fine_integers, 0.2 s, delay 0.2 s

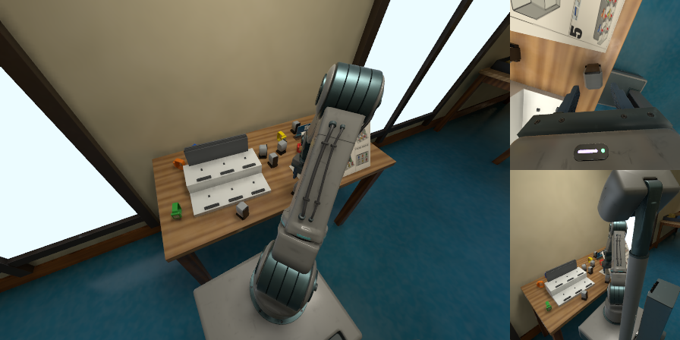R 373 -332 116, -1 0 -100, -94 -34 1, 59. Base. Camera -7 113 786, 59 -32 -74, -47 -88 0
37266,-33239,11631,25736,-17964,-114,5873,0,0,0

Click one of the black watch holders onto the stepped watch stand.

37686,-33300,11521,25657,-18092,-140,5873,1,-1,-1
